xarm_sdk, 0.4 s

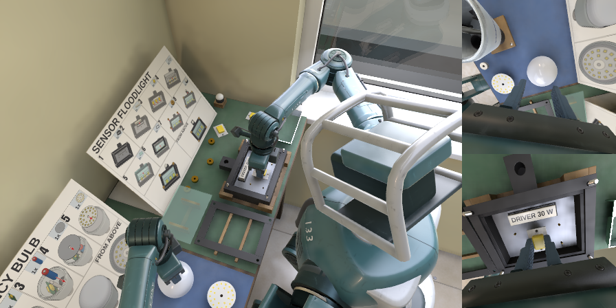R 342 -147 825, 0 0 -100, 21 -98 0, 21. L 371 242 902, 0 0 -100, 95 -32 0, 50. Base. Camera 77 351 1721, 34 -46 -82, -84 -54 -5
right.set_servo_cartesian([342.5, -147.0, 824.9, -180.0, -0.2, 12.2])
right.set_gripper_position(163)
left.set_servo_cartesian([370.8, 242.3, 901.6, -179.9, 0.1, 71.0])
left.set_gripper_position(388)
base.move(0.0, 0.0, 0.0)

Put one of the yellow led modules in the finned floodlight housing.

right.set_servo_cartesian([342.6, -147.1, 817.5, -180.0, -0.2, 12.4])
right.set_gripper_position(133)
base.move(-0.1, 0.0, 0.0)
